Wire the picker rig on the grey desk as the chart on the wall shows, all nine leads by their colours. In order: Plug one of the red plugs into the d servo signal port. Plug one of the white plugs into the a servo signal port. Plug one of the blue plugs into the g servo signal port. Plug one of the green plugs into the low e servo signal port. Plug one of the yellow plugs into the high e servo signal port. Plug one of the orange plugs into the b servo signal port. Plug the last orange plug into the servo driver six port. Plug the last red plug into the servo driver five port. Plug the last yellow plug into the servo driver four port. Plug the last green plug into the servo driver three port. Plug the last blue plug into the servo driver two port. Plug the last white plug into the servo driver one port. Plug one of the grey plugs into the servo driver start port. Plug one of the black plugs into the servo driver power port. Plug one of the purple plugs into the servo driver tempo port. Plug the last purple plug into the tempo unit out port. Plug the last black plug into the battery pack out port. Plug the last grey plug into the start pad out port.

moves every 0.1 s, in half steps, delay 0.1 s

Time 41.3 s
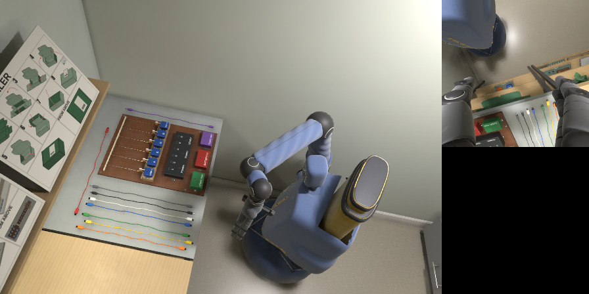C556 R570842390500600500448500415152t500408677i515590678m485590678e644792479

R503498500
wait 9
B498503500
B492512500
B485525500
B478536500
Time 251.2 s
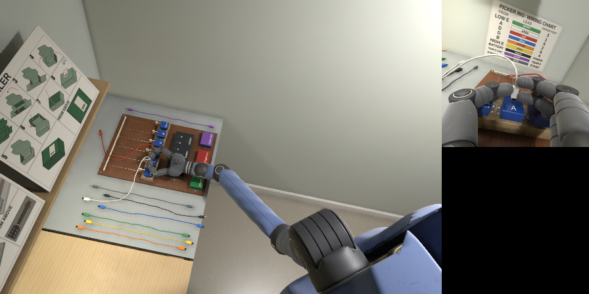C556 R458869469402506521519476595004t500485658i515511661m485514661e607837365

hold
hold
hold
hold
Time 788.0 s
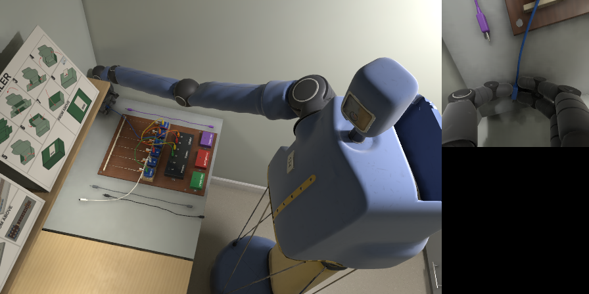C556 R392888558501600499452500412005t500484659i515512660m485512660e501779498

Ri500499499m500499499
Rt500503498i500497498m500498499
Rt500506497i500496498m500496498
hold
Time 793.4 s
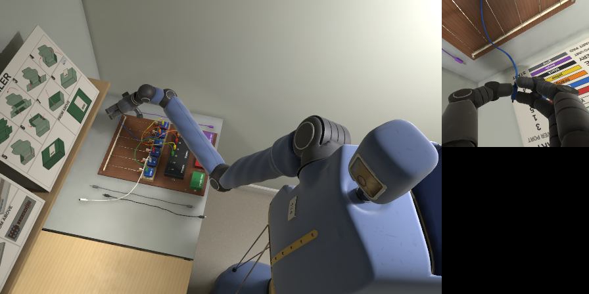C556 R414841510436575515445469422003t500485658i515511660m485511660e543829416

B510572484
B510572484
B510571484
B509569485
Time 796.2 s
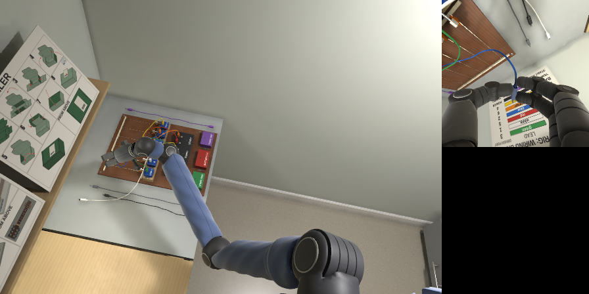C556 R422841453439575524435469431003t500485658i515511660m485511660e538829346

R527484509483534506500
R533480511479540508500
R539480514479546511500
R539480514479550514500
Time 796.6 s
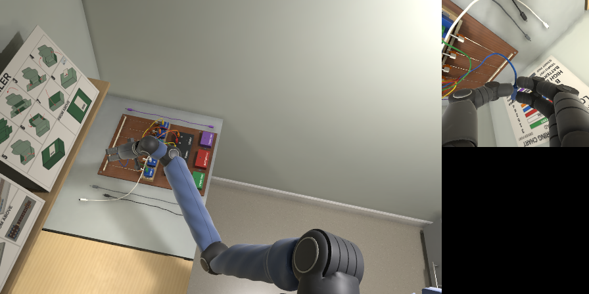C556 R428838456442576530421455459003t500485658i515511660m485511660e537830340

R544482514479552516500
R544482511481554518500
R544484511485554519500
R547486511487552520500
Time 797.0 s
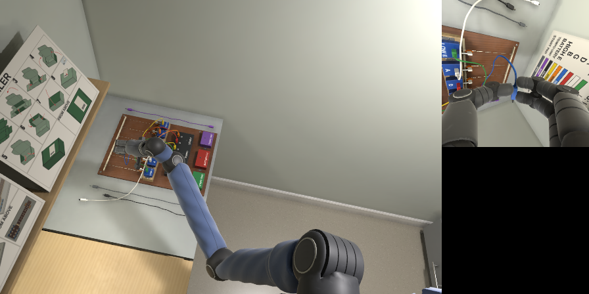C556 R438835460446574541419442498003t500485658i515511660m485511660e546835337

R548490509488552525500
R547490508491552527500
R547492505494550527500e580518508
R548494504494550527500e575512510
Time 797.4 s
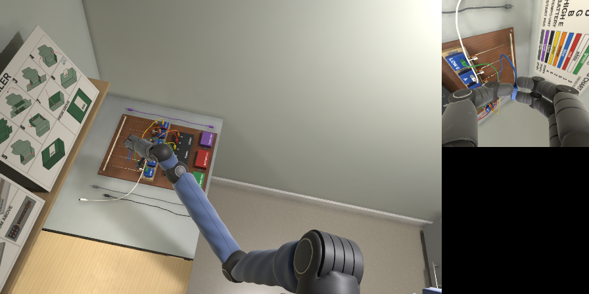C556 R446833462450569552434430528003t500485658i515511660m485511660e558838337

R548496504495550528500e568510511
R547496502497550530500e557506509
R547498500498550531500e538506500
R545498498498550531500
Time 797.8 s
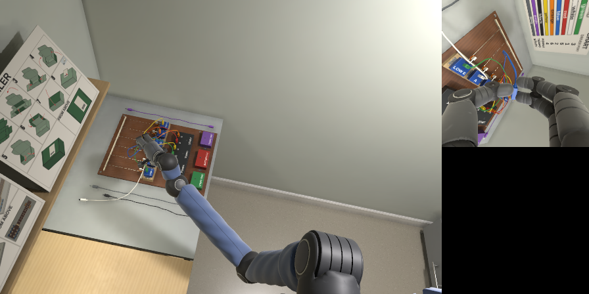C556 R458833463458560568470420552003t500485658i515510660m485511660e573841336

R544500497500550533500
R544502497500550533500
R542504495501548534500
R541504494504548534500
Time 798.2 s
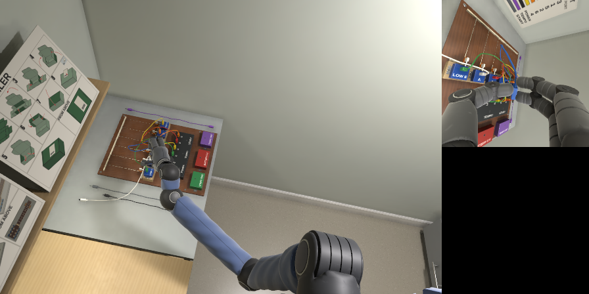C556 R467833464470552580510418557003t500485658i515510660m485511660e571842328

R541508494504546534500
R538510494506546535500
R535512494509544538500
R534514496511544538500
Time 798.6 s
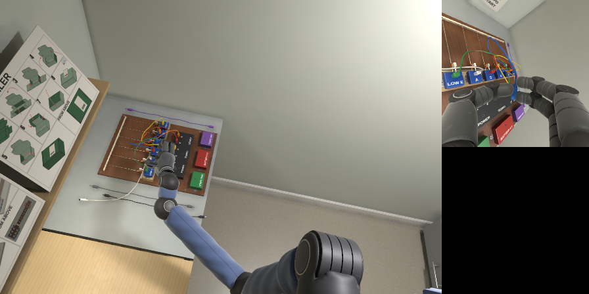C556 R476836463484543589549425544003t500485658i515510660m485511660e564843315

R532518497513542539500
R527522498516540539500
R523532499517540540500
R519538504519538542500
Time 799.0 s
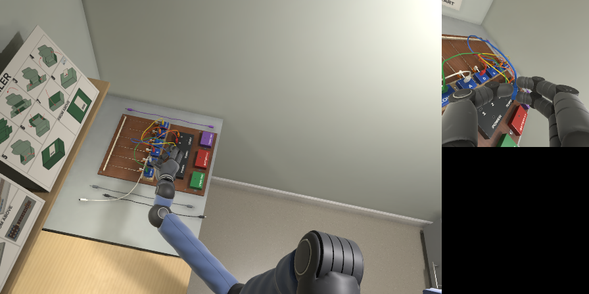C556 R483841463501531595579441518003t500485658i515510660m485511660e557842306

R512548505519536542500e452486491
R507558510517534543500e445484501
R498562514516530542500e438482508
R494560516513526536500
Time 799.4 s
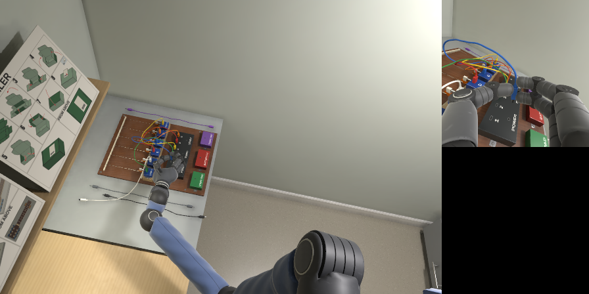C556 R485853466517522596594468491003t500485658i515510660m485511660e547839304

R492548514510518528500
R493536513508514521500
R499524510506510514500
R499510504503504508500
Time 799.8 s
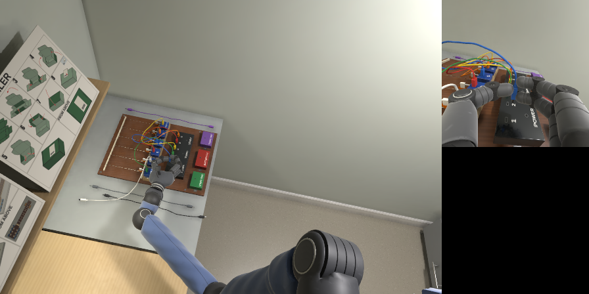C556 R484862469524519595596484479003t500485658i515510660m485511660e539836306

R501502501
R501496499499500501500
R501496499
hold
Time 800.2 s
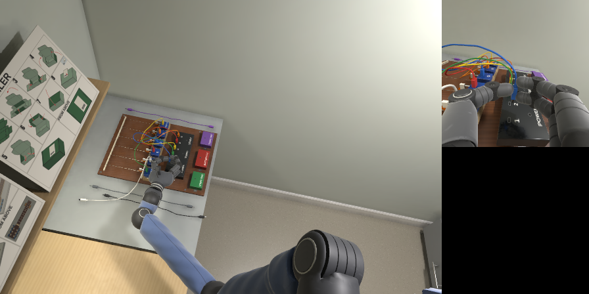C556 R484863470524519595597487478003t500485658i515510660m485511660e537835307

hold
hold
R501498499
R500500500
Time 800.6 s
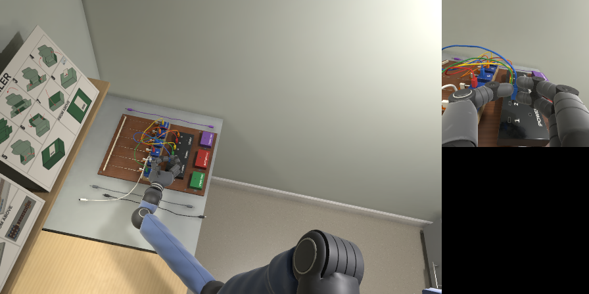C556 R484863470524519595597486478003t500485658i515510660m485511660e537835307

hold
hold
hold
hold
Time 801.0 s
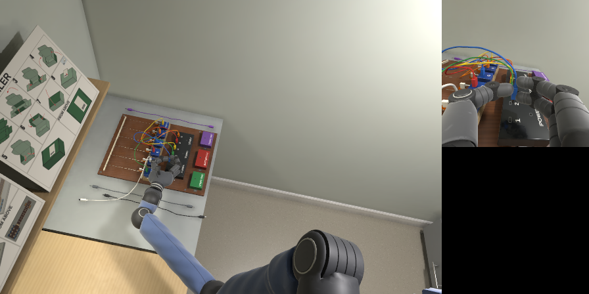C556 R483864470524519595597486478003t500485658i515510660m485511660e537835308

hold
hold
R503504503501500501500
R505512510
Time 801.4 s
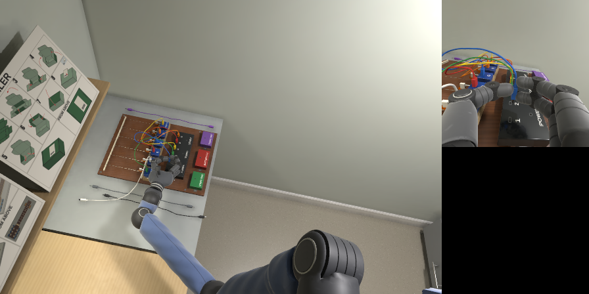C556 R483864470524519595597487478003t500485658i515510660m485511660e537835308

R505518515501502501500
R505520518
R505518515
R505514510
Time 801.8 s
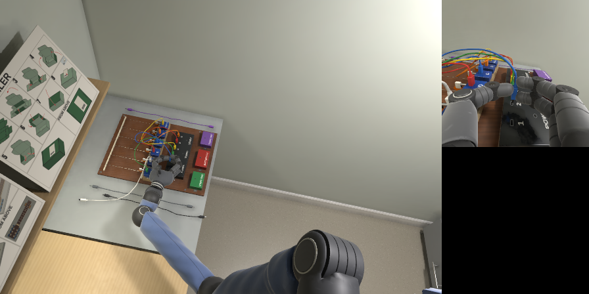C556 R484869474525518595596487477003t500485658i515510660m485511660e535834312

R502508504
R501502501
hold
hold
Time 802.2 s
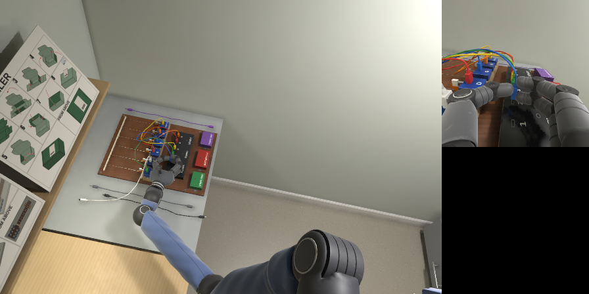C556 R484870475525519595597488477003t500485658i515510660m485511660e535834313

R501496499
hold
Rt500506497
R503498500i500494497m500495497
R506500500t500507496
R506500500
R503500500
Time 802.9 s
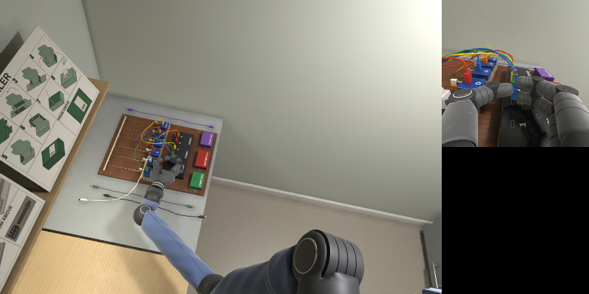C556 R485871476525519595597488477003t500485658i515510660m485511660e535834313

R501500499
R501500499
hold
R503498500
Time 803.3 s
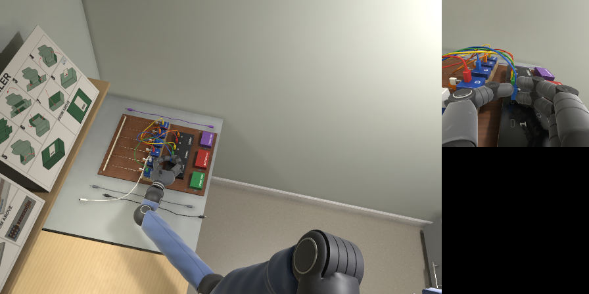C556 R485872476525519595597487477003t500485658i515510660m485511660e535834313

hold
R501498499
R501500499
hold
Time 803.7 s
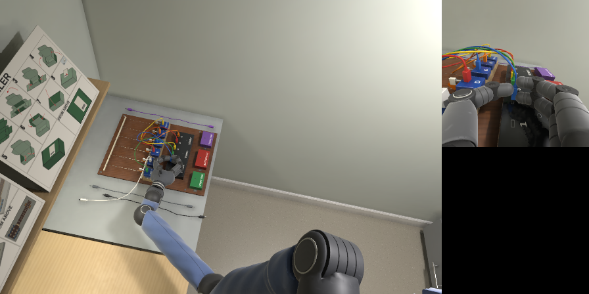C556 R485872476525519595597488477003t500485658i515510660m485511660e535834314

hold
hold
R503498497500500503500t500508496i500493497m500494497
Rm500493497
R504500498502496504500
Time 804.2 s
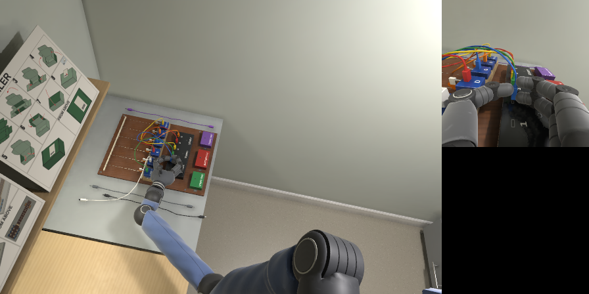C556 R485872476525519595597488477002t500485658i515510660m485511660e535834314

R504500498502494504500t500509495i500493496
R504500498502502504500
R501500499500508503500
R500500497500504503500
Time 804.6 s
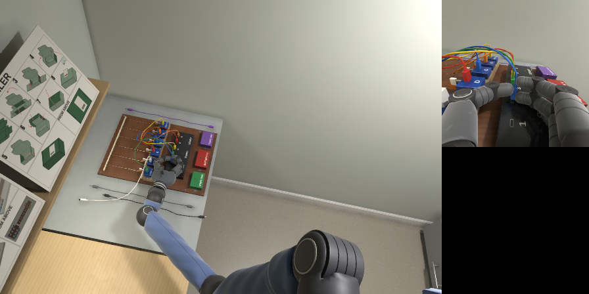C556 R485873476524519595597492477002t500485658i515510660m485510660e535834313

R501502496500498503500
hold
hold
hold
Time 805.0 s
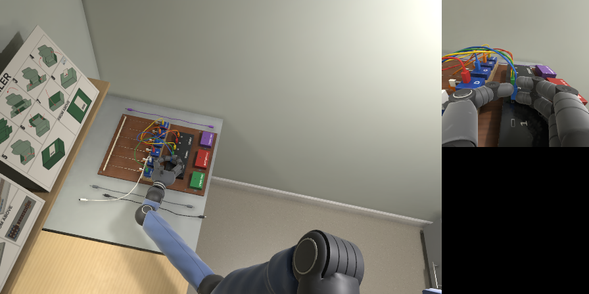C556 R485873476524520595597493477002t500485659i515510660m485510660e536834313

R501500496499500499500
R501500493496500499500
R501502493494498500500
R501502493494498500500
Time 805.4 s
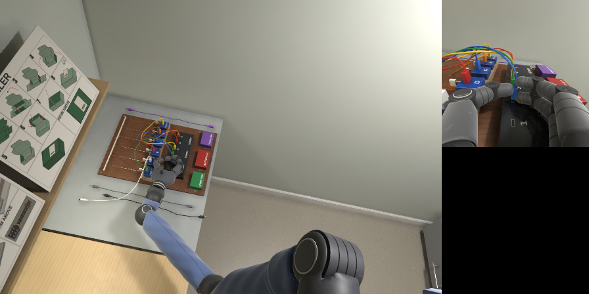C556 R485873476524521595597492477002t500485659i515510660m485511660e536834312

R501502490493500499500
R500502489492500500500
R500502489492500500500
R501502490492500500500
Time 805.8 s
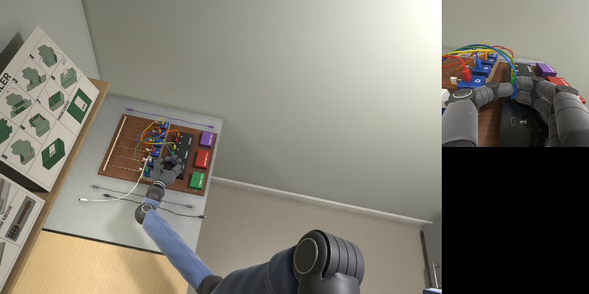C556 R485873476523526594597492478002t500485659i515510660m485511661e535834312

R501502490
R501504490494500500500
hold
hold
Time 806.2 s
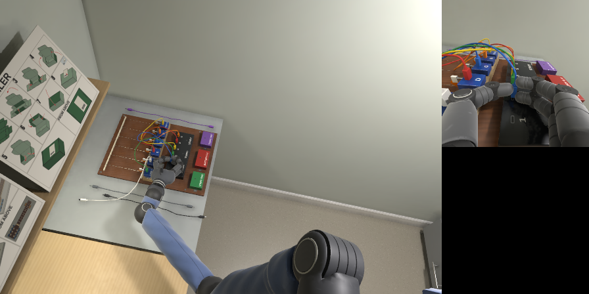C556 R485873475523530592597491478002t500485659i515509659m485510660e534834311

hold
hold
R501502496t500514491i500490495m500490494
R501502496501500499500t500515491i500489495m500489494
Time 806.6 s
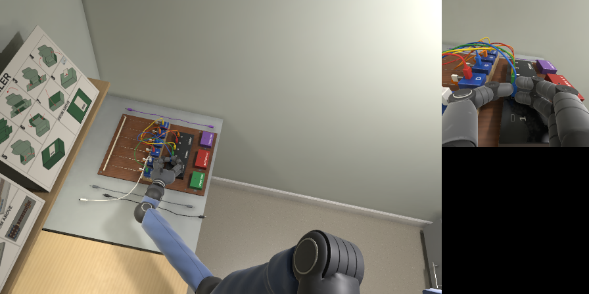C556 R485873475523530592597491478002t500485659i515509659m485510660e534834311

R501504496504498498500
R503506497504496498500
R503506497501500499500t500515490
R501506496501504499500
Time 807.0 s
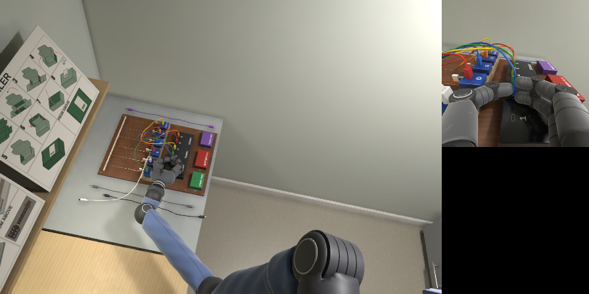C556 R485873475523528593597491479001t500485660i515509659m485510660e535834311

R501508496503502500500
R501508496503496500500
hold
R503508497501500499500
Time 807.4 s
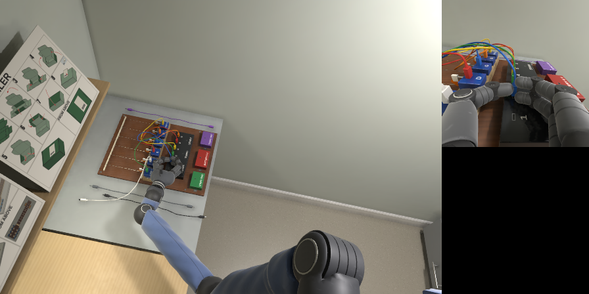C556 R485874475523526594597491478001t500485659i515508659m485510660e535834311

hold
hold
R503508497497502500500e498498511
R503508497497504500500t500516490i500489494m500488494
